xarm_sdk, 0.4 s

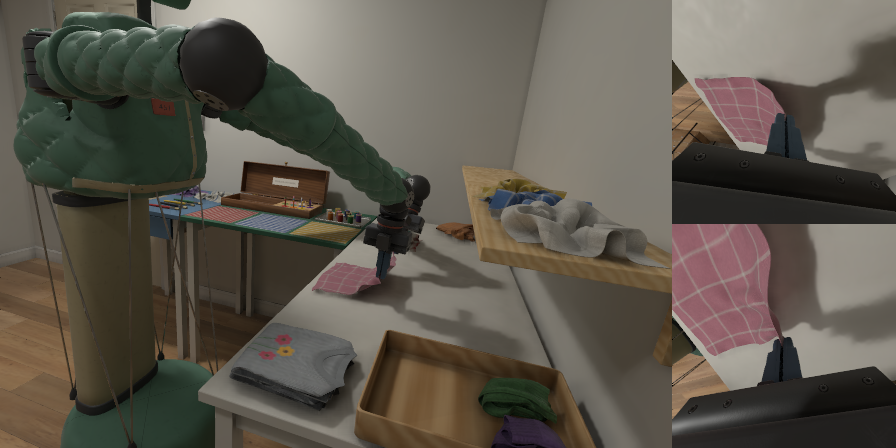R 793 17 865, -6 1 -100, 99 -10 -6, 2. L 793 235 865, -15 -38 -91, 97 -24 -6, 2. Base. Camera 931 -850 1213, -29 92 -25, 94 32 8
right.set_servo_cartesian([793.2, 17.0, 865.4, -176.7, -0.2, 84.0])
right.set_gripper_position(13)
left.set_servo_cartesian([793.1, 234.9, 864.7, -176.0, 24.1, 78.0])
left.set_gripper_position(13)
base.move(0.0, 0.0, 0.0)

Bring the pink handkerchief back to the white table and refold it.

right.set_servo_cartesian([762.6, 16.7, 883.0, -186.6, -0.3, 85.0])
right.set_gripper_position(0)
left.set_servo_cartesian([761.0, 235.2, 882.0, -186.7, 24.2, 77.1])
left.set_gripper_position(17)
base.move(0.1, -0.1, 0.0)
